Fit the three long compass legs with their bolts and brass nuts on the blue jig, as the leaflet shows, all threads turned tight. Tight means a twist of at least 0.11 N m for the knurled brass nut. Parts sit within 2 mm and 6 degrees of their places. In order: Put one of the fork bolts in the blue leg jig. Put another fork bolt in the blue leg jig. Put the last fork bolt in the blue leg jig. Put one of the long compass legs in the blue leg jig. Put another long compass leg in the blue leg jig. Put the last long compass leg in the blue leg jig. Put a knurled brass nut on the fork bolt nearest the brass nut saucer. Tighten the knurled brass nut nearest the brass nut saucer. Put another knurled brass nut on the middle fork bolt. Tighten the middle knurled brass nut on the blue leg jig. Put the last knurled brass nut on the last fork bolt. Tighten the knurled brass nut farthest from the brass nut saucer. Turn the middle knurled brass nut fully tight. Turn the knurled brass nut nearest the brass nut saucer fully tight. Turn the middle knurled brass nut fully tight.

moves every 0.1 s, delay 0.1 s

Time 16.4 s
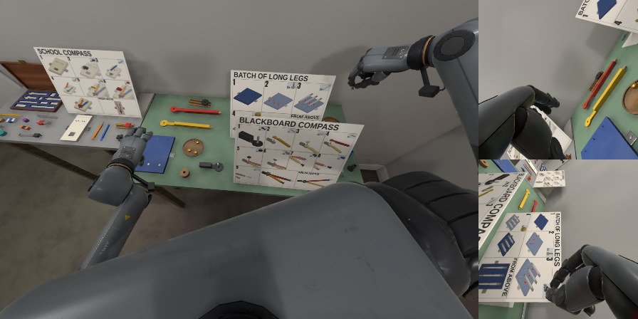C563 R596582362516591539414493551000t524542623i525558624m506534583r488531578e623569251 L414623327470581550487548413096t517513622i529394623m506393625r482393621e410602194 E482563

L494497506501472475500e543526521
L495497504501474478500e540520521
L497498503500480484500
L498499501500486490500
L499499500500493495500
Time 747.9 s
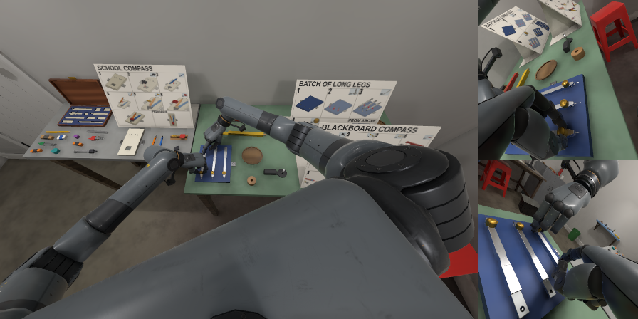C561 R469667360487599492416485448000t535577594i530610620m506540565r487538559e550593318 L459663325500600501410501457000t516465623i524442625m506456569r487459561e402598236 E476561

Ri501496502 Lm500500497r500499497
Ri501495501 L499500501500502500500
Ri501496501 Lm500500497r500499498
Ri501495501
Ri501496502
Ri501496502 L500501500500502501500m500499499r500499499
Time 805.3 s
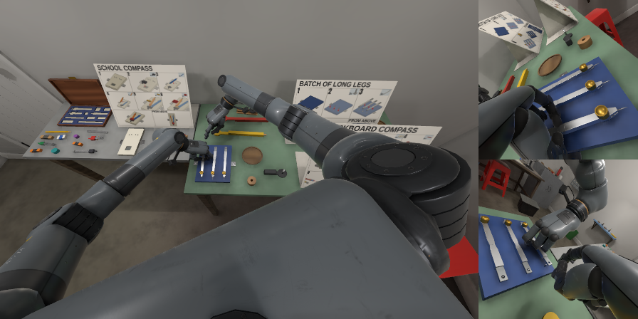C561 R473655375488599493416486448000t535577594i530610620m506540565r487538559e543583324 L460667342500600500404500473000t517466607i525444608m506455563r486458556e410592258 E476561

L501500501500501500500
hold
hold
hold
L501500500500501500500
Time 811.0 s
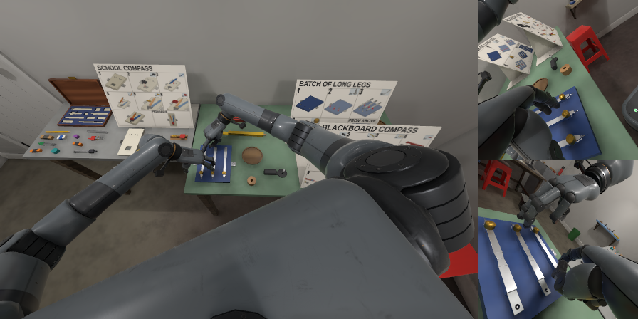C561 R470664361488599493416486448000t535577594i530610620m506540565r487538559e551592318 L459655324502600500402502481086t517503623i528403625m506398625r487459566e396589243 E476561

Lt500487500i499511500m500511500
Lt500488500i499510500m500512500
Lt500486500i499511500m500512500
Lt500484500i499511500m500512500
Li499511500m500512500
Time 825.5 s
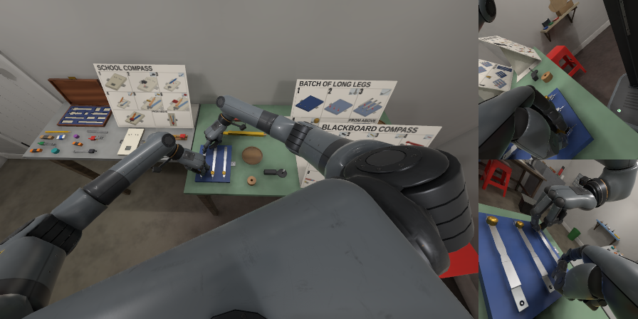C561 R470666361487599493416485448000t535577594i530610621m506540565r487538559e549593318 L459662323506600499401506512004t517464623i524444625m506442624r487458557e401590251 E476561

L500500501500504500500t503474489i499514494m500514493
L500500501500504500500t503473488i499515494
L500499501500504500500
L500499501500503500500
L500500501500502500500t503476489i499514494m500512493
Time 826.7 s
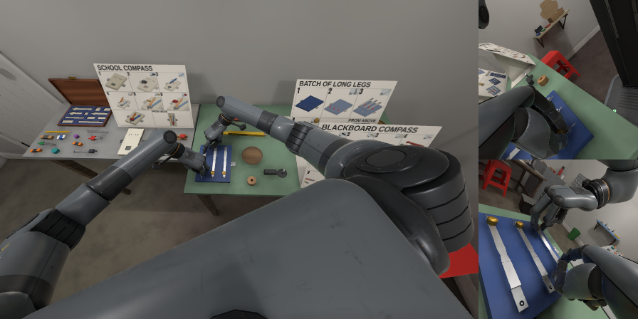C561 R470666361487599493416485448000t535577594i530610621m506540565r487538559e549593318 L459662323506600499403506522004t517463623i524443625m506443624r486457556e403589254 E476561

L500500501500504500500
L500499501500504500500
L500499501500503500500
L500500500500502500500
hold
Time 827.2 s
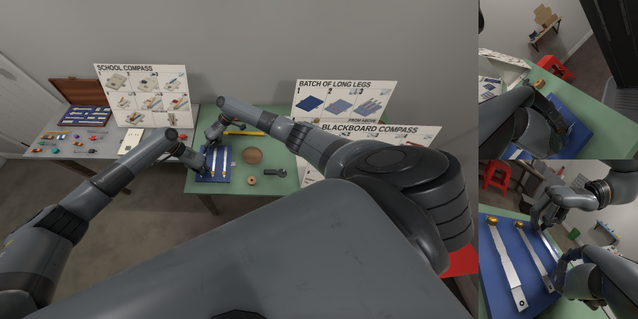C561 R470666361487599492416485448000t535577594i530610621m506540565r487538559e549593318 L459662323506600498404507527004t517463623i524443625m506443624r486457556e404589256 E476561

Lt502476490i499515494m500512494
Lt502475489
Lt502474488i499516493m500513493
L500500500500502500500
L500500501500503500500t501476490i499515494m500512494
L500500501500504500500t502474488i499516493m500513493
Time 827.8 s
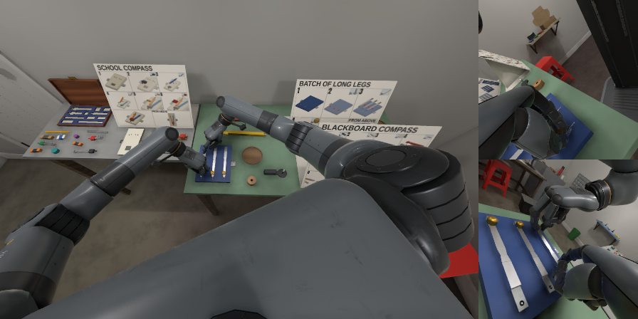C561 R470666361487599492416485448000t535577594i530610621m506540565r487538559e549593318 L459662323506600498405507530004t517463623i524443625m506443624r486457556e405589257 E476561

L500500500500504501500
L500500500500504501500
L500499500500504500500
hold
Ri500499501
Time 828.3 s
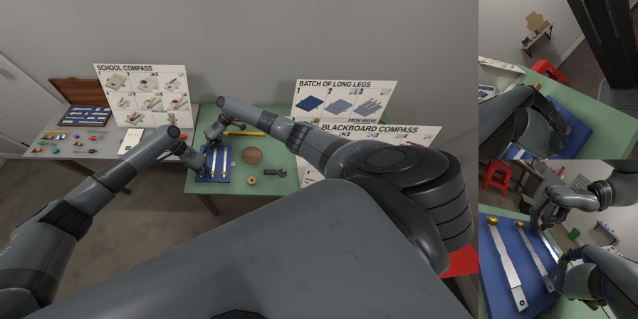C561 R470666361487599492416485448000t535577594i530610621m506540565r487538559e549593318 L459662323506600497407506536004t518463623i524443625m506443624r486457556e406588258 E476561

hold
L500500500
Ri501500500
Ri500501500
L500499500500502500500
Ri500501499 L500499500500503500500t500474488
Ri500499500 L500500500500503500500
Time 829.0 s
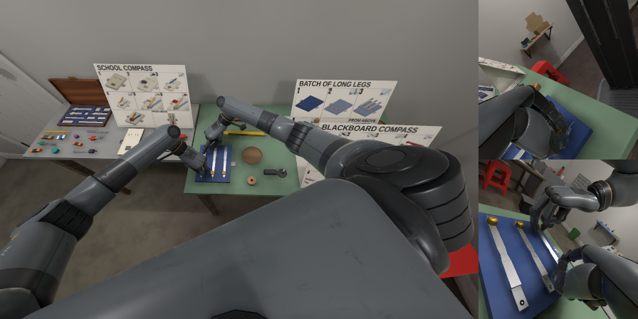C561 R470666361487599492416485448000t535577594i530612621m506540565r487538559e549593318 L459662323506600497407507537004t518463623i524443625m506443624r486457556e406588258 E476561

L500500500501504500500
Ri500498500 L499499499501504500500
L499499499500503500500
Ri500498500
Ri500497501
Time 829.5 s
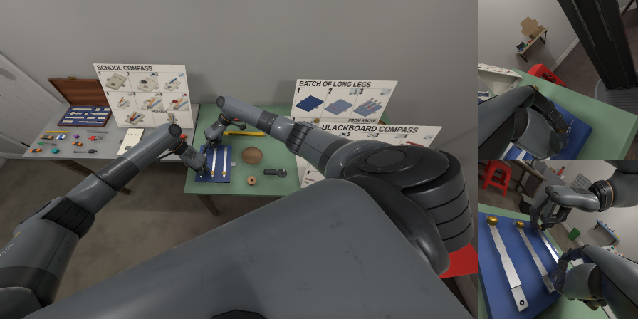C561 R470666361487599492416485448000t535577594i530611620m506540565r487538559e549593318 L459662323506600498410507542004t518463623i524442625m506444624r486457556e407588259 E476561

hold
Ri500497501
Ri500497501
L499500499500502501500
Ri500496502 L499500499500503501500t499475489i499518493m500512494
L499500499500504500500
L499500499500504500500
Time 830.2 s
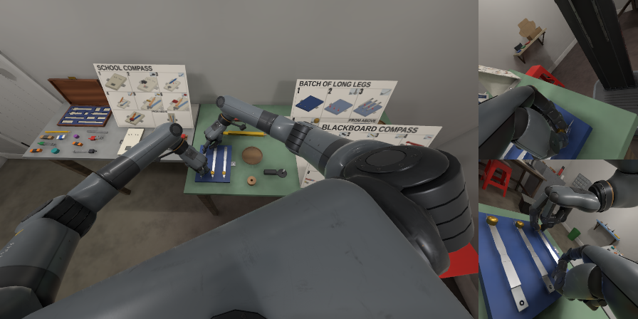C561 R470666361487599492416485448000t535577594i530610620m506540565r487538559e549593318 L459662323506600497411506544004t518463623i524442625m506444624r486457556e407588260 E476561

Ri500497501 L499500499500504500500
L499500499500504500500
hold
Ri500498501
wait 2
L499500498500502501500
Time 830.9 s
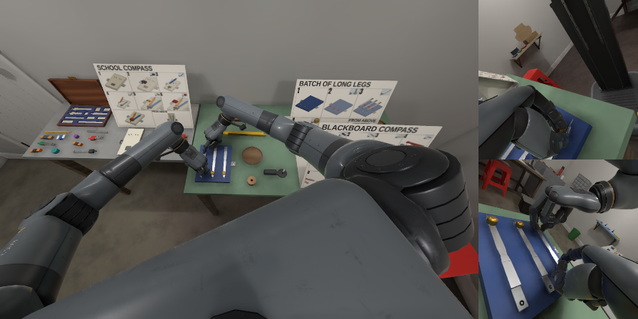C561 R470666361487599492416485448000t535577594i530610621m506540565r487538559e549593318 L459662324506600497413507549004t518463623i525441625m506444624r486457556e408587262 E476561

hold
L499500498500503500500t498475489i498519492
L499500498500504500500
hold
L499500498500503501500
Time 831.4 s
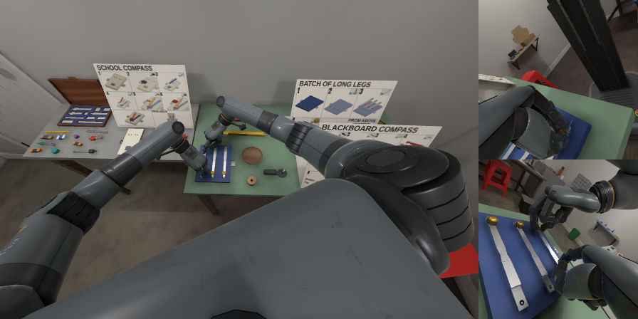C561 R470666361487599492416485448000t535577594i530610621m506540565r487538559e549593318 L459662323506600497415506552004t518463623i525441625m506444624r486457556e409587262 E476561

hold
hold
hold
Lt498487495i499510496m500505497
Lt501500500i500501500m500501500
Lt500501500i500499500m500499500
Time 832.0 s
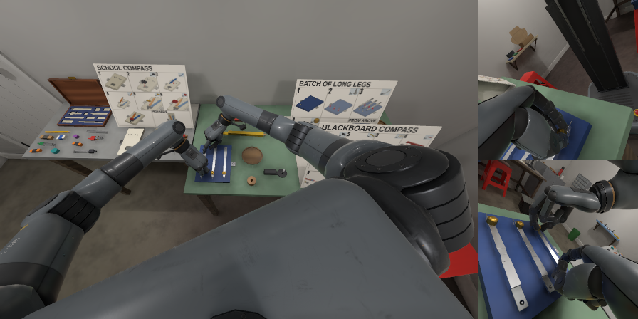C561 R470666361487599492416485448000t535577594i530610621m506540565r487538559e549593318 L459662323505600497415506553005t518464623i525441625m506444624r486457556e409587263 E476561

Lt500501500i500498500m500498500
Lt499501500i500498500m500497500
L499500498t499502500i500497500m500497500
Lt499507500i501493500m500492500r500501504
Lt499507500i500495499m500492499r500503506
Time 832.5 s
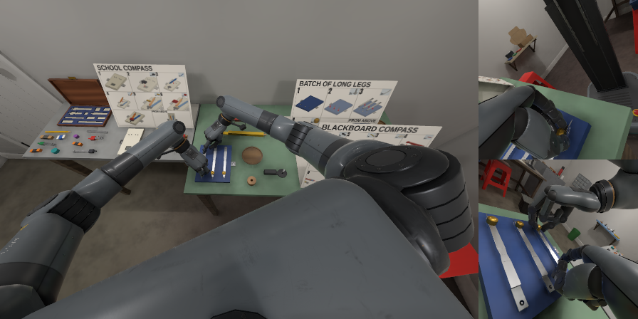C561 R470666361487599492416485448000t535577594i530610621m506540565r487538559e549593318 L459662323505600497416506553011t518467623i525438626m506441625r486457556e409587263 E476561

Lt499504500m500493500r500503507
Ri500498500 Li500500499m500498500r500501505
Lm500501500r500500504
Lm500502500
Lr500500502
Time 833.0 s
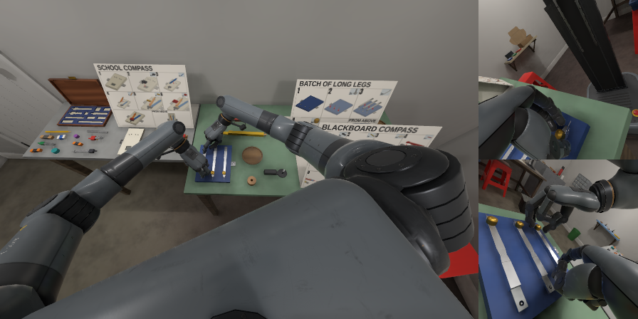C561 R470666361487599492416485448000t535577594i529610620m506540565r487538559e549593318 L459662323505600497416506554022t517472623i525434624m506434624r487460565e409587263 E476561

Ri500497501
L500500500
R500498500 L500497500
R500495500i500497501 L500493500
R501492500i500497501 L500489500500499500500
R503490500i500502500 L502486500500497500500
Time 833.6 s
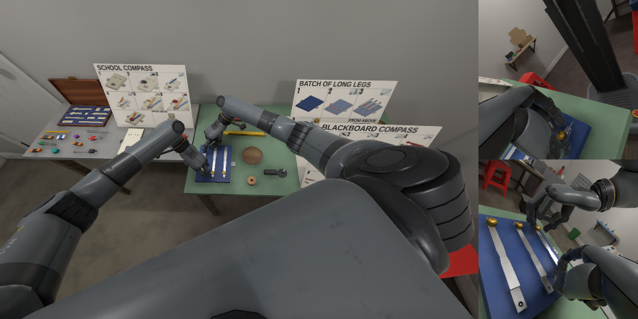C561 R470664361488599493416486448000t535577594i529607621m506540565r487538559e551592318 L459659323505600497415506553022t517472623i525434624m506434624r487460567e408586262 E476561

R507491500 L507487500500492500500
R513494499i500503499 L513491499500483500500e490501488
R518497499 L518496498500476500500e489505482
R521499499 L521499498500472500500e490508479
R519502499 L521501498500473499500
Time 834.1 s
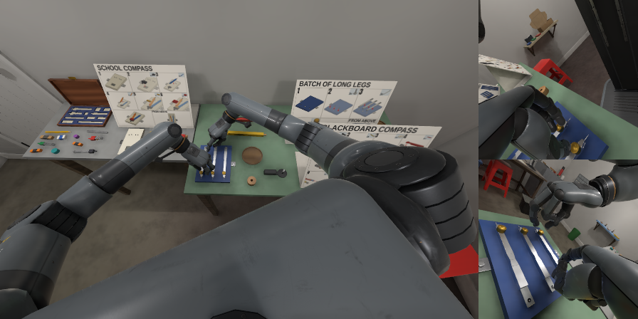C561 R478662361488599493416486448000t535577594i530610620m506540565r487538559e559593317 L466655323505600499403505522022t517472623i525434624m506434624r487460567e403588255 E476561

R517504499 L518503499501475499500
R512506500 L513506500501481499500
R506507500 L508509499500490500500
R502507500 L503511499500496500500
R500506500 L501511500
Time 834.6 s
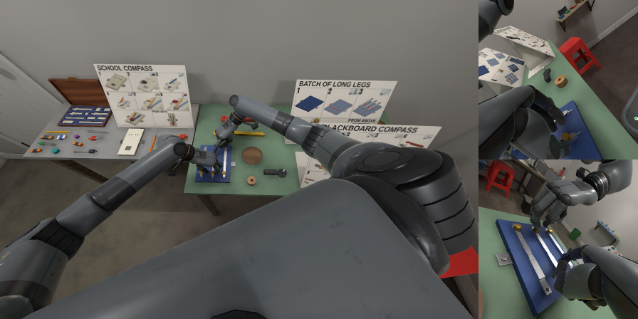C561 R483664361488599493416486448000t535577594i530610620m506540565r487538559e562593316 L472658322506600500400506494022t517472623i525434624m506434624r487460567e402592249 E476561

R500505500 L500509500
R500503500 L500507500
L500505500
R500501500
L500500500
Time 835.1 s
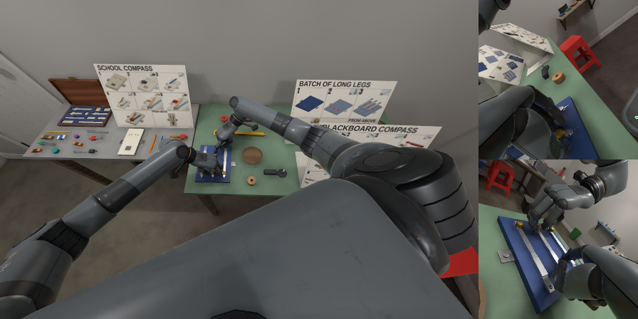C561 R483666361487599493416485448000t535577594i530610620m506540565r487538559e561594316 L472662323506600500400506494022t517472623i525434624m506434624r487460567e403593249 E476561

hold
Ri500499501
Lt500496500i500504500m500504500
L499499499
R500501500 Lt500496500i500504500m500504500
Lt500496500i500504500m500504500
Li500504500m500504500
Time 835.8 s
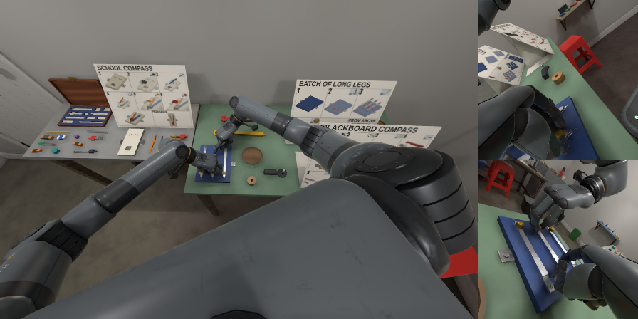C561 R483666361487599492416485448000t535577594i530611621m506540565r487538559e560594316 L472662322506600500400506494013t517468623i525438624m506438624r487460567e403593248 E476561

Lt500497500i500504500m500499500
Lt500496500i500504500m500499500
Lt500501500i500504500
Lt500499500i500500499m500501500
Lt501489496i500505498m500507497r500500499
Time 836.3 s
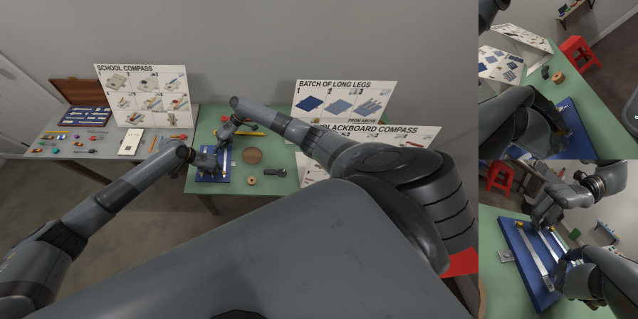C561 R483666361487599492416485448000t535577594i530610621m506540565r487538559e561594316 L472662322506600500400506494009t517466624i524443625m506438625r487460567e403593249 E476561

Lt503477491i499510496m500512495r500500497
Lt504471487i499514494m500514493
Lt502479492i499510496m500511495r500500497
L500499500t501483494i499508497m500510496r500500497
Ri500499500 Lt499482492i499509496m500512494r500500497
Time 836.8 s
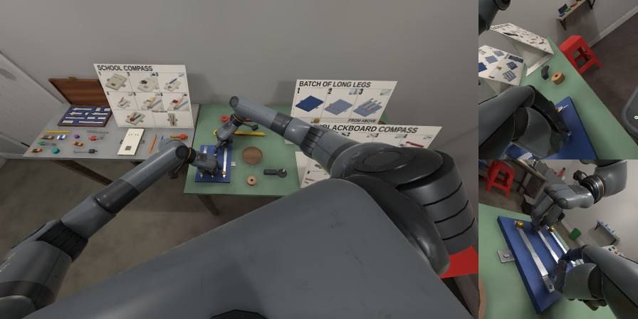C561 R483666361487599492416485448000t535577594i530610621m506540565r487538559e561594316 L472662322506600500400506494002t519461622i524446623m506440624r487460564e403593248 E476561

L500500501500501500500t500478490i499510495m500513493r500500497
Ri500498500 L500500501500504500500t500477489i499511495m500514493r500500497
L499499501500506500500t500476489
L499499501500506500500t499477489m500515493r500499498
Ri500498501 L500500500500505500500
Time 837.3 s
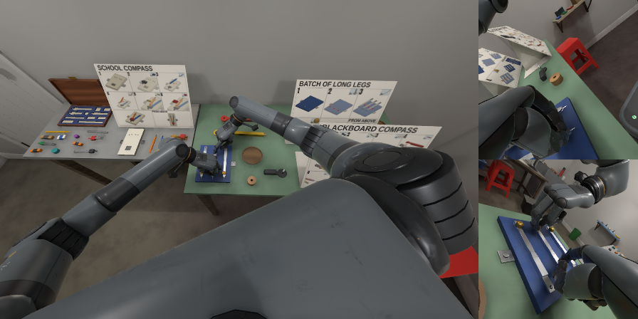C561 R483666361487599492416485448000t535577594i530610620m506540565r487538559e561594316 L472662322506600500400506499000t520459622i524449622m506439624r487460559e404593250 E476561

L501501500500505500500t498481491i500502500m500518491r500499499
Ri500498501 L500503500500504500500t503479490i499507497m500515493r500499499
hold
Ri500499501 L500504500500501500500
hold
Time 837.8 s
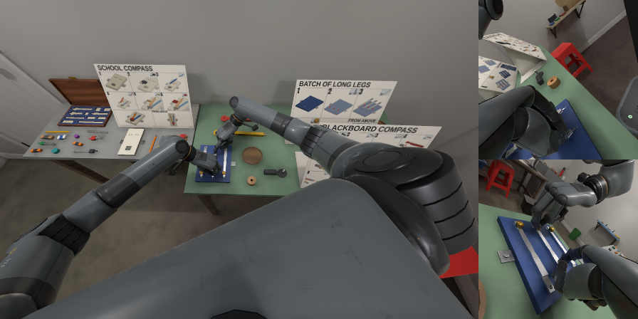C561 R483666361487599492416485448000t535577594i529610621m506540565r487538559e560594316 L472661322507600500400507505000t518457621i524448622m506441624r487458557e404592251 E476561

Lr500499499
Ri500499500 L499503501
L499501501
L500499500
L500497500
L500496501
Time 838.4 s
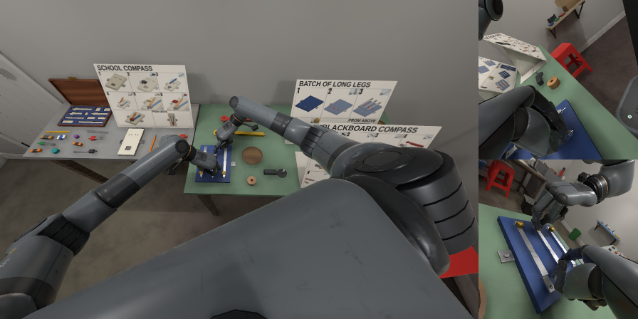C561 R483666360487599492416485448000t535577594i530610620m506540565r487538559e560594316 L472660322506600500400506506000t517457621i524448622m506441624r486457556e404592251 E476561

L500495500
L500496500t503481491i499508497m500512494
Lt503485494i500506498m500510495
Lt502487494i500505498m500509495
Lt502489496i500504499m500508496
Lt502494497i500501499m500506497
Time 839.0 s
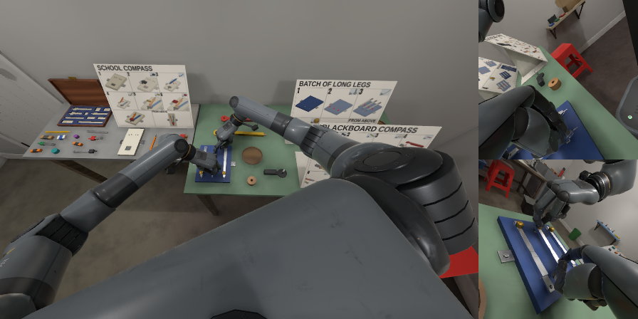C561 R483666361487599492416485448000t535577594i530610620m506540565r487538559e561594316 L472659322506600500400506506000t516458621i524448623m506441624r486457556e403592251 E476561

Ri500498501
L500501500i500502499
L500502500t502493498
L500503500
hold
L499502501
L499502501
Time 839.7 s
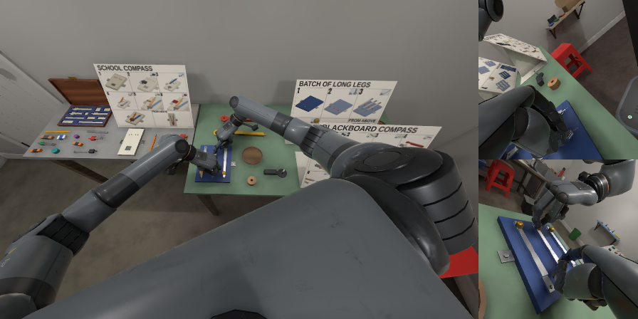C561 R483666361487599492416485448000t535577594i530610621m506540565r487538559e560594316 L472660322506600500400506506000t517458622i524447623m506442624r486457556e404592251 E476561

Lt502492497i500503499
Lt502489495i500505498m500508496
Lt502486494i500506498m500509496
Lt503483492i499507497m500511495
Lt503486494i500505498m500509496r500500501
L500499501t501497498i500498500m500503498r500502504
Lt500510502i501489502m500496500r500504507
Lt500514502i501488501m500493500r500501506
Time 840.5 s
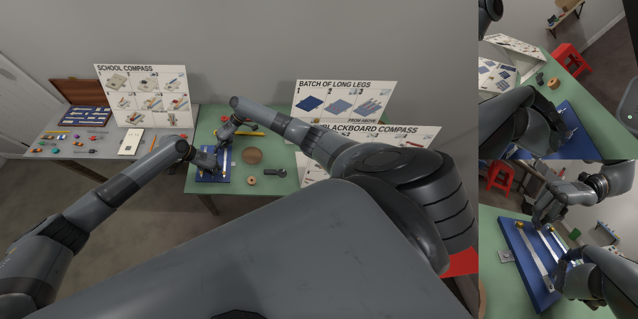C561 R483666361487599492416485448000t535577594i530610621m506540565r487538559e560594316 L472660322506600500400506506000t517459621i524445623m506441624r487459560e404592251 E476561

Li501490501m500492500r500500506
Lm500496500r500500504
L500500500500498500500
L500501502500494499500
L500502503500494499500
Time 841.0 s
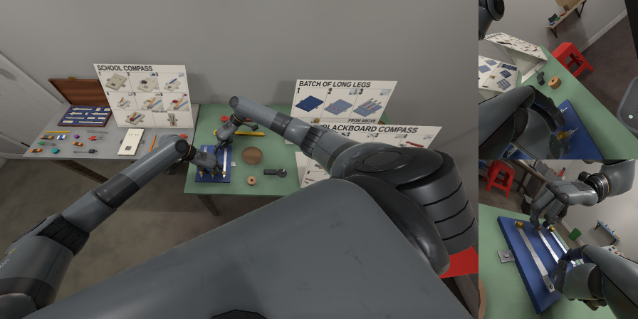C561 R483666360487599492416485448000t535577594i530610621m506540565r487538559e560594316 L472660323507600500400507502021t517471623i525435624m506434624r487460566e403592250 E476561

L500504501
L500505500500499500500
L500504500
L500502500
hold
